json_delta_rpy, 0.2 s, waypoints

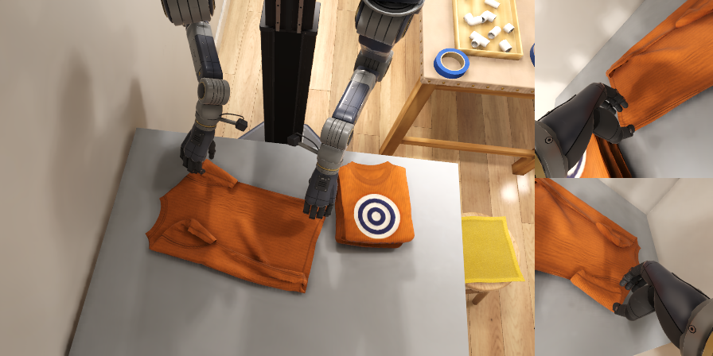R 276 -200 836, 0 0 -100, 91 -41 0, 36, tips 15 21 125, 21 72 126, 4 72 125, -12 73 122, -27 74 109. L 361 120 836, 0 0 -100, -99 16 0, 36, tips 15 -21 124, 21 -72 125, 4 -72 125, -12 -73 122, -28 -74 109. Base. Camera 739 56 1890, -38 -6 -92, -13 99 -1

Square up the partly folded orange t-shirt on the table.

{"right": {"position": {"x": -3.7, "y": 5.7, "z": -3.7}, "rotation": {"roll": 0.0, "pitch": 0.0, "yaw": -0.5}, "thumb": {"thumb_x": -0.1, "thumb_y": 0.1, "thumb_z": 0.0}, "middle": {"middle_x": 0.0, "middle_y": 0.2, "middle_z": 0.6}, "ring": {"ring_x": 0.0, "ring_y": 0.1, "ring_z": 0.0}, "little": {"little_x": 0.4, "little_y": -0.2, "little_z": -0.4}}, "left": {"position": {"x": -4.3, "y": 1.7, "z": -5.2}, "thumb": {"thumb_x": 0.0, "thumb_y": 0.3, "thumb_z": 0.0}, "index": {"index_x": -0.1, "index_y": -0.2, "index_z": -0.2}, "middle": {"middle_x": 0.2, "middle_y": -0.5, "middle_z": -0.2}, "little": {"little_x": 0.1, "little_y": -0.1, "little_z": 0.0}}, "base": {"forward": -0.1, "left": -0.1, "turn_left": 0.0}}
